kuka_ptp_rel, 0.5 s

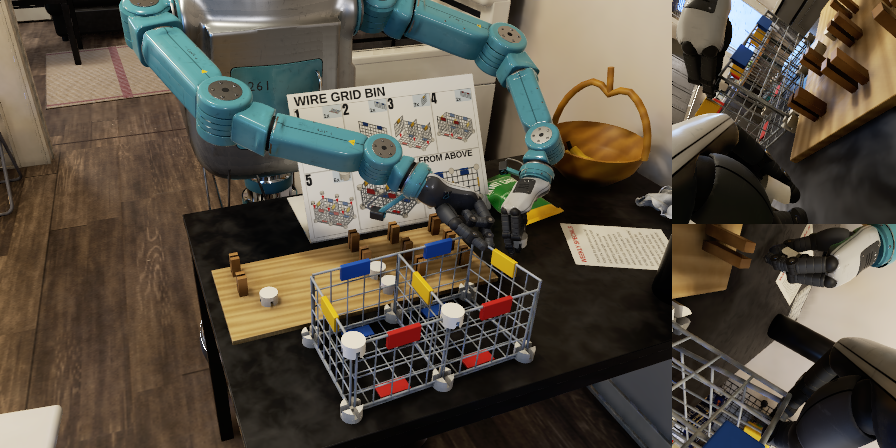R joints 83 -11 -95 51 14 -20 -12, 666 199 140, 93 10 -36, -14 99 -9, 0, tips 16 42 124, 16 56 125, 7 45 62. L joints 60 66 -73 81 136 -28 -91, 567 349 27, 35 -11 -93, -50 82 -28, 1, tips 14 -35 122, 17 -55 124, 7 -46 62. Torso joints 233. Camera 1319 -299 681, -79 29 -54, 34 94 0

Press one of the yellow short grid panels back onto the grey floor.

L: PTP_REL {A1 -1.16, A2 -0.78, A3 0.76, A4 -1.10, A5 0.53, A6 -0.08, A7 -1.33}
L: GRIP(0.3)
L: SET_thumb({thumb_x 0.4, thumb_y 2.4, thumb_z 0.7})
L: SET_index({index_x -0.5, index_y -2.2, index_z 1.1})
